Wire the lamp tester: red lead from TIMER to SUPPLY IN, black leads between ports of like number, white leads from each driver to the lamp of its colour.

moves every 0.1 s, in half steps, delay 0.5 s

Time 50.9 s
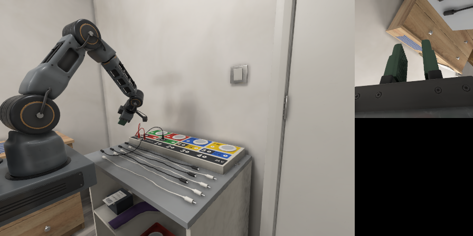C511 R419543482440568543501555416026e418449410

R454498496486526527500
R458498497486526527500
R462500497485526524500
R465500497485528524500
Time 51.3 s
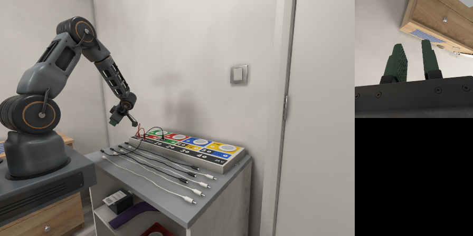C511 R408543481438562548476543413026e414447409

R471514496486526522500
R477536498488522521500
R483566500489518519500
R486592499492514514500
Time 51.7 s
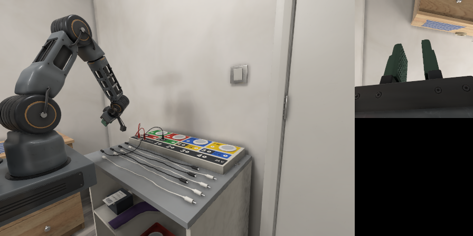C511 R398543480437556553453527416026e410445408

R488606499494510508500
R494608498496506505500
R498592499498504503500
R500564500
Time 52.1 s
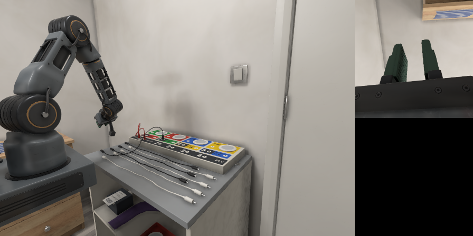C511 R392546479439552560435509425026e408446410

R500534500
hold
R501502498
hold
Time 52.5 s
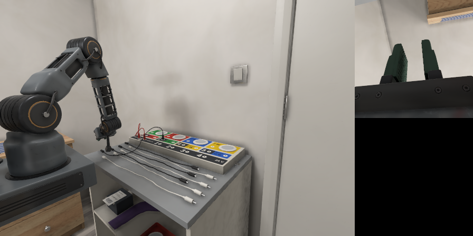C511 R389567479439550562429500430026e412460426

R500500500
R500502500500500500496
R498508499
R498518496
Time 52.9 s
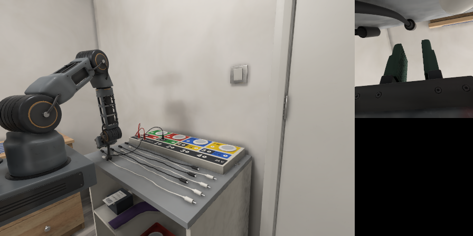C511 R389576479440550562428499431026e414468432

R498526496
R498528499500500497500
R500522500
R500514500500500500500
hold
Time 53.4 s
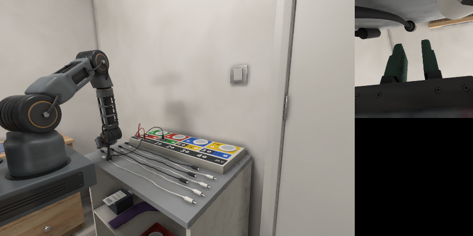C511 R389577479440550562428500431022e414469432

hold
R500500500500500500478
hold
hold
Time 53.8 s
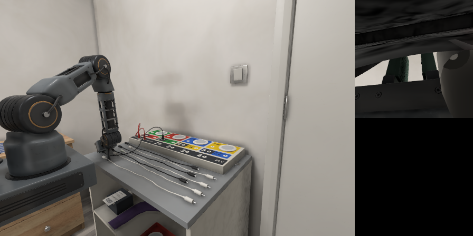C511 R389582479440551562428500431022e415473435

hold
hold
hold
hold
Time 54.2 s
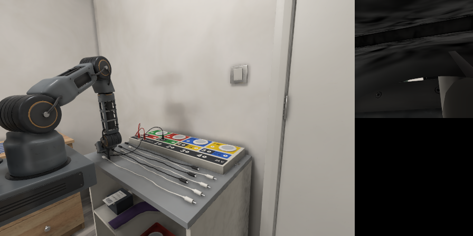C511 R389583478440550562428500431022e415474435

hold
R500478500
R500452500
R503430500500498497500
R506424499499496494500
R516438499498494489500
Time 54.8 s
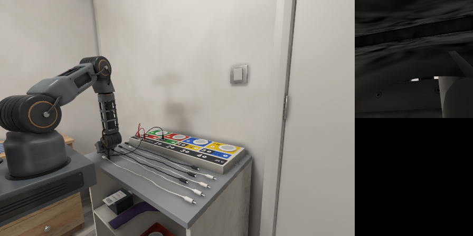C511 R389583478440550562428500431012e415474435

R526456499496492482500
R538460498493486475500
R550452499492484470500
R563442498492482467500
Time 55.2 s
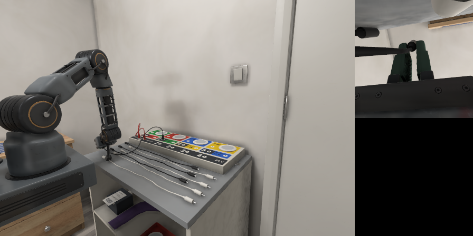C511 R389574478440551562428501430012e414466431

R573434498492482467500
R577426499490482466500
R577420499491482464500
R577416499491482464500
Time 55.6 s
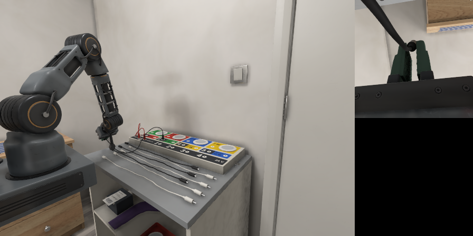C511 R394563478443559557434507426012e412454420

R579416500492482467500
R580418499492482467500
R578418497490482466500
R578418497490482466500
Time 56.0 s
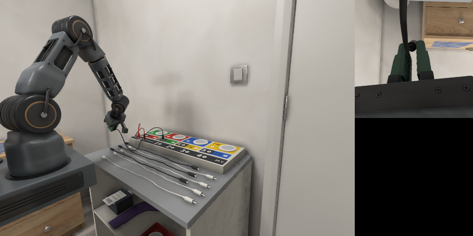C511 R409549478453575546447517417012e411445407

R579418500490482466500
R579424500490482466500
R580430499490480466500
R580444499490480466500
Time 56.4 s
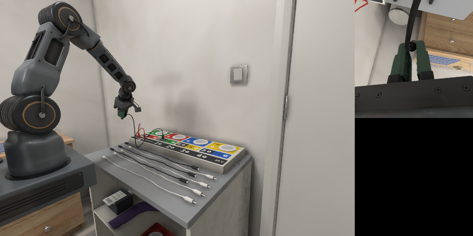C511 R425532477468588536463523410012e408440398

R579462500492482467500
R574488499492482467500
R569510500491482464500
R559540501491482464500
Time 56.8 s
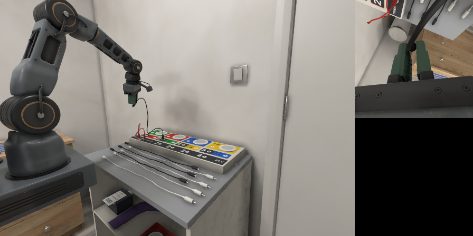C511 R442515477487595527481524405012e408439395

R546568501493482465500
R534592500492482467500
R523606499492482467500
R513614499492482467500
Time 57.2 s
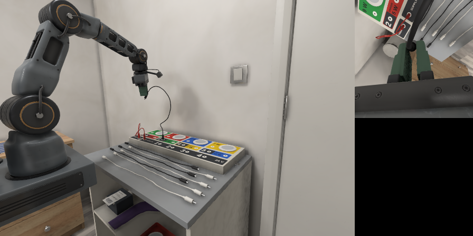C511 R459506477507598520500520402012e411440397

R504616501493484468500
R499618502495486476500
R499616502497490483500
R498608499497494490500
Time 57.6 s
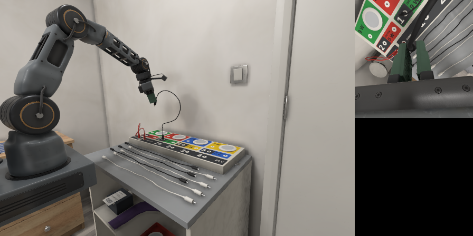C511 R470519477529594517517512402012e413443401

R496596499
R498580499
R498562499
R498542499
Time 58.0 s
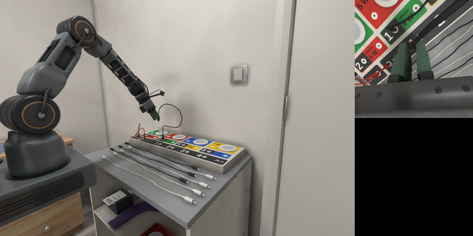C511 R472542477547587516530502405012e415448410

R500526500
hold
hold
hold
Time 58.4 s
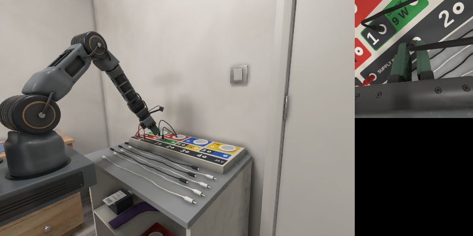C511 R472563477550585516533499406012e420457419

R498500499
hold
R500500500
hold
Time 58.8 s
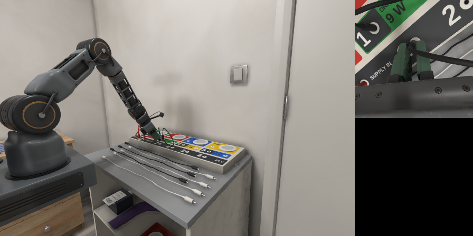C511 R472569477550585517533499406012e421460422

hold
hold
R501500498
hold
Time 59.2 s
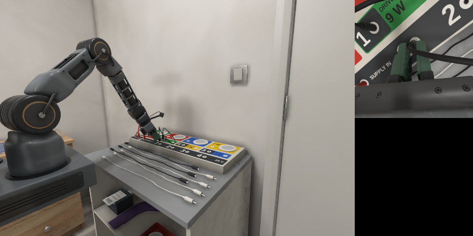C511 R472569477550585517533499406012e421460422

hold
hold
hold
hold
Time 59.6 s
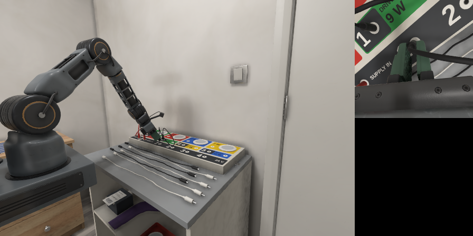C511 R472569477550585517533499406012e421460422

R500502500
R500506500
R500510500
R500510500
R500510500
R500512500
R500516500
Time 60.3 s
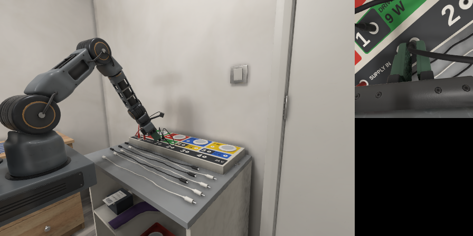C511 R472569477550585517533499406012e422460422

R500520500
R500524500
R500528500499500502500
R500528500
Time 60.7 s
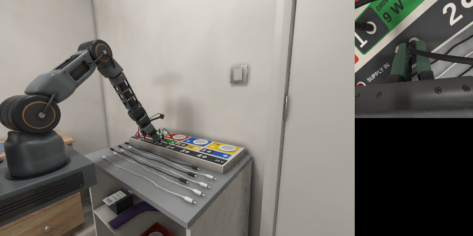C511 R472571477550585517533499406012e422461423

R498530499
hold
R498528499
hold
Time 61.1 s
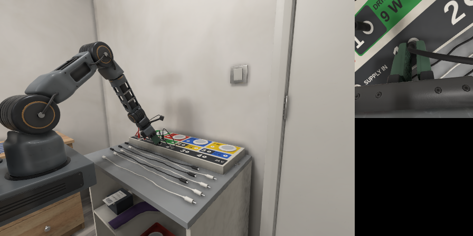C511 R472574477551584517533499405012e423463424

hold
R498512499
R498498499
R498496499
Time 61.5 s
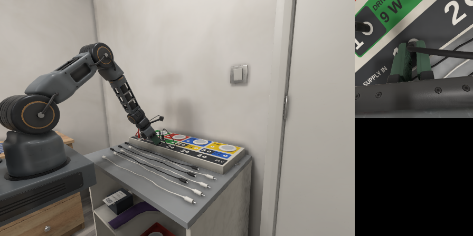C511 R472574477553583517532499405012e423464425

hold
hold
hold
R497496500500500500510
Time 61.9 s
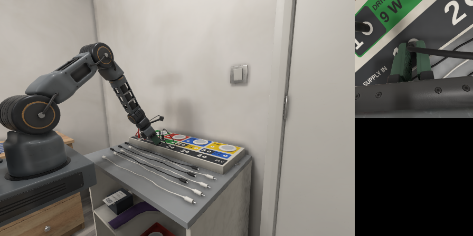C511 R472574477552584517532499405012e423464425

hold
hold
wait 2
R501502498
R500498497
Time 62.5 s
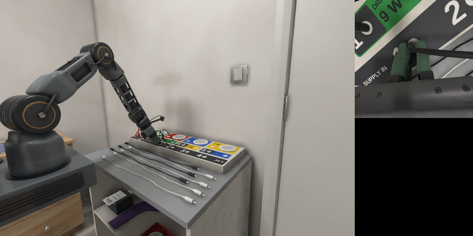C511 R472574477550585516533499405012e423463425

R492482494
R480460493
R474432491497500500500
R474414491494498501500
R484408491492492501500
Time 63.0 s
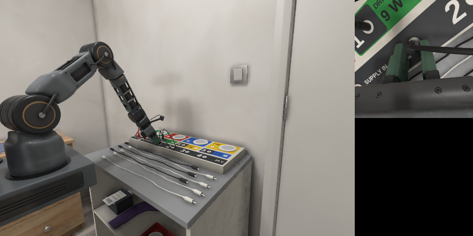C511 R472574477550585516533499405022e423463424

R494416491488488503500
R505430486482484504500
R508448481476480505500
R510472475472478505500
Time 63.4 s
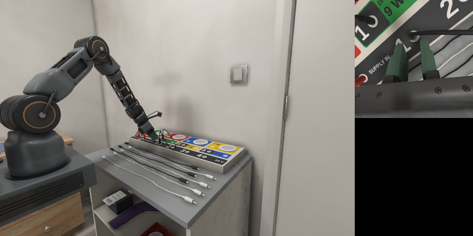C511 R468566476550585516533498406022e419457420

R511492471469476505500
R516500465469474505500
R519500460471474506500
R521500454472476505500
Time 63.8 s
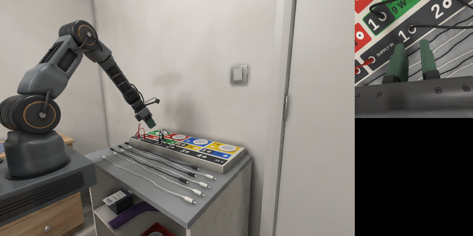C511 R467548473547587512540491409022e414448411

R522500449472476505504
R524500446469474505500
R525500444469474505500
R525500444469476505500
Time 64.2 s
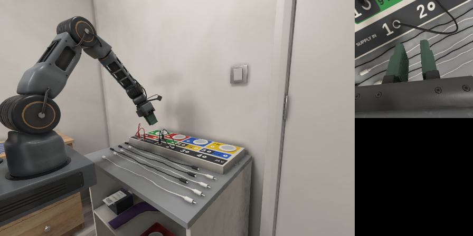C511 R469545467543590501556475421022e415447408

R524500446471476506500
R525500444471476506500
R525500444469476505500
R525500444469476505500
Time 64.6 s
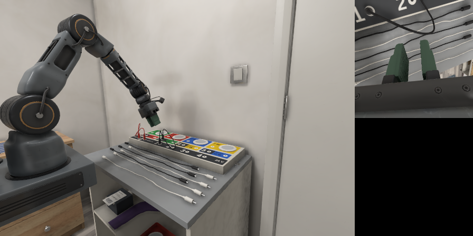C511 R474545457540591490570463439025e417446406

R524500446471476506500
R526498447472474505500
R524498446470474503500
R524498446469476505500
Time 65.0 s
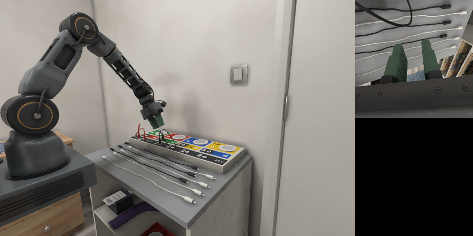C511 R479545445539590478581456462026e419446404

R527498446471476506500
R527498446471476506500
R527498446469476505500
R526498447469476505500
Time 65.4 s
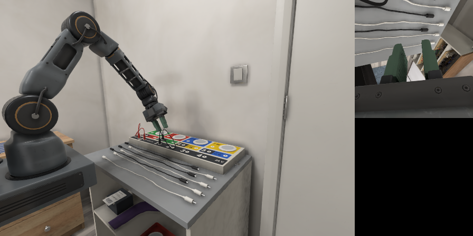C511 R484544434540585466588454487026e422446402

R526498447472476505500
R526496447472474505500
R526496447469474505500
R525498449469476505500
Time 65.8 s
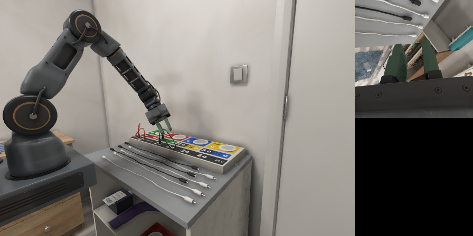C511 R490544422544579456590457513026e424446400

R524498453471476506500
R523498458471476506500
R520504462472476505500
R516526467472476505500
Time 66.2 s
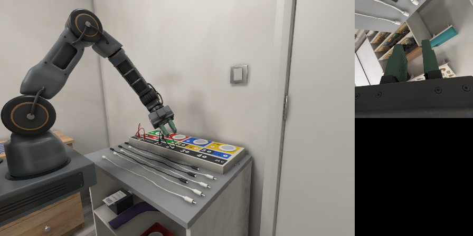C511 R495543411550570449586466538026e426447398

R513550475475478504500
R511580481478482504500
R509600484483486503500
R506606492490492500500
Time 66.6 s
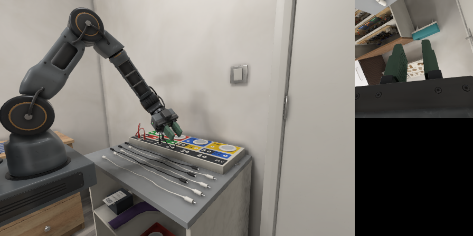C511 R501543401556561444579481559026e429447396

R502600497494496501500
R500576500
R498548499
R498522499
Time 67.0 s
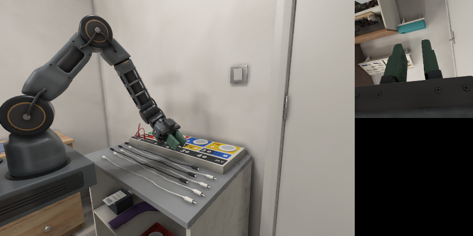C511 R504553395563553443569495573026e437453399

hold
hold
hold
hold
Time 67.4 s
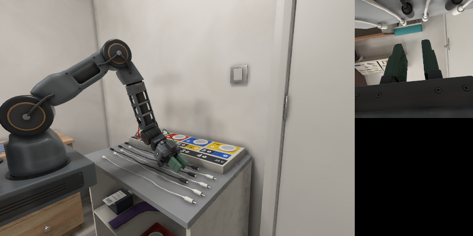C511 R504573394565550443566500575026e448468406

R503506502500500500496
R505514504
R503524502
R502528501
R500524500
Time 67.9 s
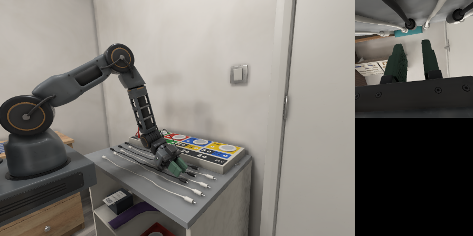C511 R504576394565550443566500575026e449470407

R500518500
hold
hold
hold
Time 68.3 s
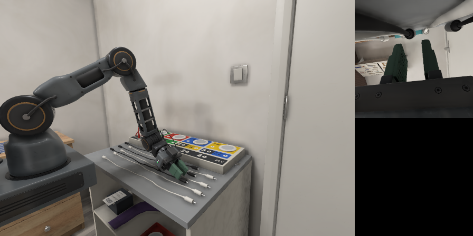C511 R505579394565550443566500575022e450473408

R500500500500500500478
hold
hold
hold
